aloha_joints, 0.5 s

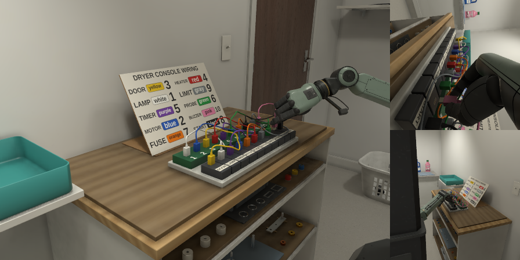R joints 56 5 104 22 -48 -77, 468 -490 946, 15 -74 -65, 98 5 17, 2, tips 20 41 148, 21 72 150, 9 54 75, -14 52 67. Torso joints 697. Base. Camera 1434 7 1267, -70 -64 -32, -67 74 0
[0.972, 0.096, 1.819, 0.375, -0.833, -1.342, 0.02, 0.020, 0.041, 0.148, 0.021, 0.072, 0.150, 0.009, 0.054, 0.075, -0.014, 0.052, 0.067, 0.697, 0.000, 0.000, 0.000]

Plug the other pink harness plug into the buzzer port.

[0.975, 0.080, 1.802, 0.402, -0.785, -1.389, 0.00, 0.024, 0.073, 0.134, 0.027, 0.041, 0.136, 0.009, 0.054, 0.075, -0.014, 0.052, 0.067, 0.697, 0.000, 0.000, 0.000]
